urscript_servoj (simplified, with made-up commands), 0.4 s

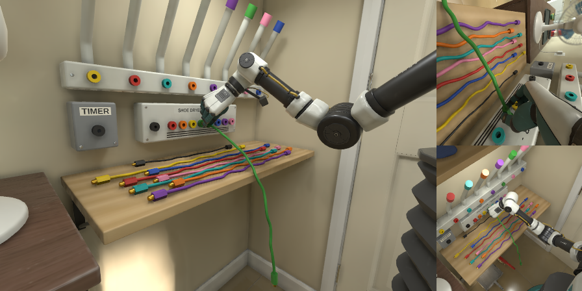R joints 44 30 89 43 -84 -88, 643 -407 903, 60 -40 -70, 31 92 -26, 4, tips 17 34 124, 16 61 126, 7 45 63, -11 43 56, -22 42 51. Torso joints 255. Base. Camera 328 266 979, 37 -91 -20, -92 -38 3
servoj([0.7639, 0.5199, 1.5584, 0.7554, -1.4656, -1.5423])
rq_move(246)
set_thumb([0.017, 0.034, 0.124])
set_index([0.016, 0.061, 0.126])
set_middle([0.007, 0.045, 0.063])
set_ring([-0.011, 0.043, 0.056])
set_little([-0.022, 0.042, 0.051])
set_torso([0.255])
set_base([0.000, 0.000, 0.0000])

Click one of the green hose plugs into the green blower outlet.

servoj([0.7940, 0.5060, 1.5112, 0.7427, -1.4648, -1.5701])
rq_move(255)
set_thumb([0.017, 0.064, 0.110])
set_index([0.022, 0.031, 0.111])
set_ring([-0.010, 0.044, 0.055])
set_little([-0.021, 0.042, 0.050])
set_base([0.000, 0.000, 0.0003])
